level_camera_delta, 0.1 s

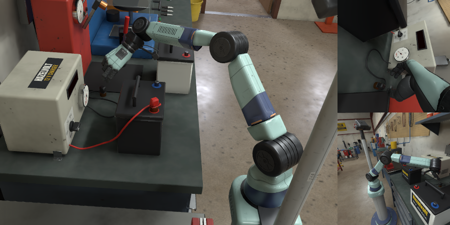R -194 716 1186, -44 87 23, -45 0 -89, 36, tips 15 21 124, 23 72 125, 7 72 125, -10 40 66, -21 39 59. Camera 824, 4 60 80, 100 -6 0

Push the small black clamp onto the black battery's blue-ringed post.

R497508505500501500499t500500500i500500500m500500500r500500499l500500500
